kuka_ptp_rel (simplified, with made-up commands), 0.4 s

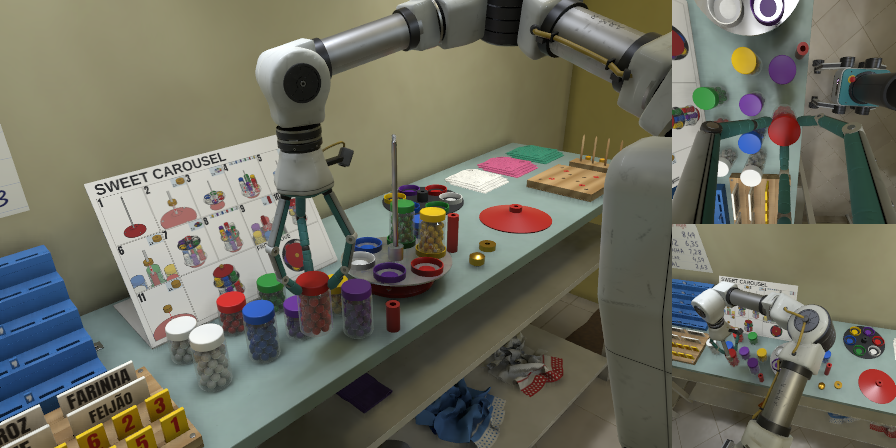R joints 117 18 -109 93 -70 78 97, 494 47 145, 0 0 -100, -88 47 0, 43, tips 0 -27 199, 24 15 199, -25 15 199. Torso joints 287. Base. Camera -36 434 527, 70 -58 -41, -66 -75 -6

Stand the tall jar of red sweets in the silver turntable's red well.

PTP_REL {A1 4.29, A2 10.44, A3 0.50, A4 7.40, A5 1.24, A6 3.36, A7 -2.66}
GRIP(28.4)
